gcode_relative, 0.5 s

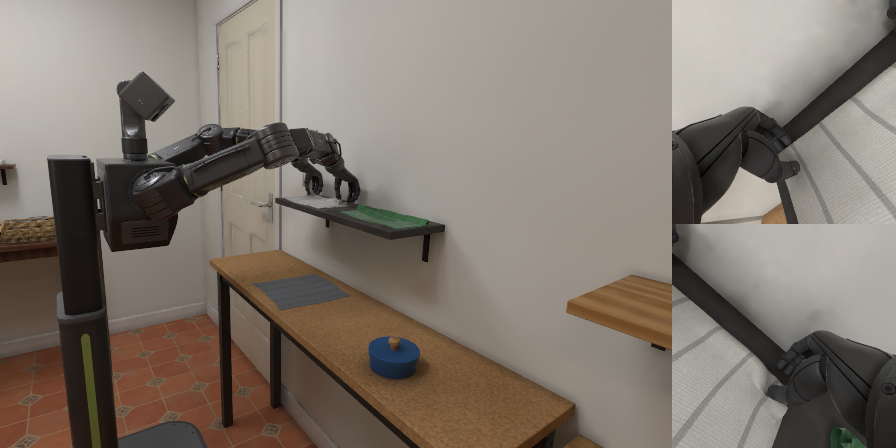R 660 -182 329, 0 0 -100, 100 -1 0, 23, tips 13 21 105, 17 57 105, 4 57 105, -11 58 102, -23 59 92. L 660 20 329, 0 0 -100, -100 1 0, 23, tips 13 -21 105, 17 -57 105, 3 -57 105, -11 -57 102, -24 -59 92. Base. Camera -125 -1242 519, 57 80 -20, 82 -57 3

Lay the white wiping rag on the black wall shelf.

T1 G91 G1 X-8.5 Y1.0 Z23.9
T2 G91 G1 X-7.1 Y-1.1 Z23.4 A0.0 B0.0 C0.0 S23.0
